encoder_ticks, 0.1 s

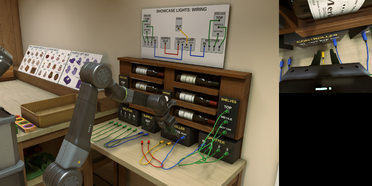R joints 0 31 80 -6 37 10, 676 -77 866, 53 -6 -85, -11 -99 0, 30. Torso joints 250. Base. Camera -347 -797 1414, 70 66 -26, 69 -72 1
2047,2398,2960,1984,2473,2160,30,250,0,0,2048

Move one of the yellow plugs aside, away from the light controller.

2026,2394,2988,1951,2453,2216,30,250,0,0,2048
